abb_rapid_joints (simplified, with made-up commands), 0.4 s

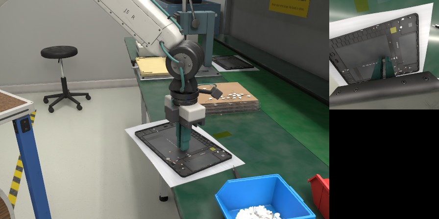R joints 72 52 78 0 50 -46, 456 -717 22, 0 0 -100, -43 -90 0, 8. Camera -113 -1045 418, 75 51 -41, 56 -83 0
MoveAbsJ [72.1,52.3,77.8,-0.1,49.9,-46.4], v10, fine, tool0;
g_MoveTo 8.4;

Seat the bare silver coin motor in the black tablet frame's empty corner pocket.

MoveAbsJ [68.8,48.6,81.9,1.5,50.6,-44.8], v150, fine, tool0;
g_MoveTo 5.9;
